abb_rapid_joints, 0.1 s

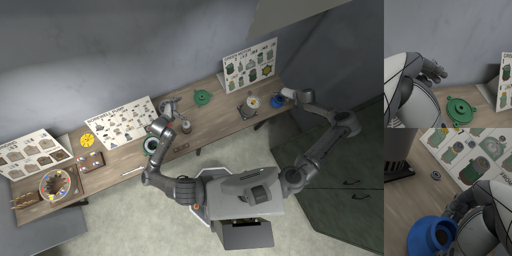R joints 77 70 -129 77 19 22 70, 661 -454 77, 0 0 -100, 75 67 0, 48, tips 13 17 134, 26 81 135, 7 82 135, -11 44 66. L joints 10 36 1 139 47 -77 71, 556 238 291, 19 -74 -64, -97 -26 1, 104, tips 8 15 130, 25 -117 132, 7 -117 133, -12 -118 128. Torso joints 812. Base. Camera 97 202 1436, 28 -1 -96, -7 -100 -1
T_ROB_R: MoveAbsJ [76.6,70.2,-129.2,76.9,19.5,22.2,69.5], vmax, fine, tool0;
T_ROB_R: g_MoveTo 48.0;
T_ROB_R: Set_thumb [13.1,17.5,134.1];
T_ROB_R: Set_index [26.4,81.2,135.4];
T_ROB_R: Set_middle [7.1,82.3,135.1];
T_ROB_R: Set_ring [-10.9,43.7,65.8];
T_ROB_L: MoveAbsJ [9.8,36.0,1.2,138.8,46.7,-77.0,70.8], vmax, fine, tool0;
T_ROB_L: g_MoveTo 103.7;
T_ROB_L: Set_thumb [8.2,14.8,130.4];
T_ROB_L: Set_index [25.3,-117.3,131.7];
T_ROB_L: Set_middle [6.8,-117.3,132.7];
T_ROB_L: Set_ring [-11.7,-117.9,128.4];
Set_torso [812.1];
Set_base [0.0,0.0,0.0];

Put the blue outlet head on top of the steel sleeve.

T_ROB_R: MoveAbsJ [79.7,69.8,-129.8,72.0,8.5,36.1,70.3], vmax, fine, tool0;
T_ROB_R: g_MoveTo 33.3;
T_ROB_R: Set_thumb [14.2,41.1,129.1];
T_ROB_R: Set_index [24.8,69.6,133.2];
T_ROB_R: Set_middle [6.7,70.8,132.0];
T_ROB_R: Set_ring [-10.9,44.7,62.8];
T_ROB_L: MoveAbsJ [9.6,35.9,1.2,138.8,46.6,-76.9,70.7], vmax, fine, tool0;
T_ROB_L: Set_thumb [8.3,15.2,129.7];
T_ROB_L: Set_index [25.3,-117.6,131.6];
T_ROB_L: Set_ring [-11.7,-117.3,128.9];
Set_torso [813.3];
Set_base [0.0,0.1,0.0];
